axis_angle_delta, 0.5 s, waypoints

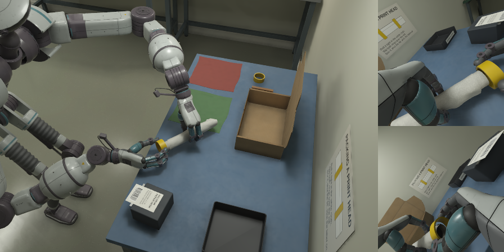R 740 -50 917, 64 77 1, 77 -64 0, 49, tips 21 22 153, 30 91 155, 6 93 154. L 834 53 909, 1 -2 -100, -77 64 -2, 32, tips 21 -29 154, 30 -81 155, 5 -82 155. Base. Camera 1096 -807 1939, -20 65 -74, 96 29 0

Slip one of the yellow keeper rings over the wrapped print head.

right position: 1.0 1.3 0.0; gripper: 3.5; thumb: 0.0 1.2 -0.2; index: 0.0 -0.5 -0.1; middle: 0.0 -0.7 -0.2
left position: 0.0 0.0 0.2; gripper: 1.7; thumb: 0.2 -2.9 -0.8; index: 0.0 1.8 -0.6; middle: 0.1 1.0 -0.3
base: 0.0 0.0 0.0
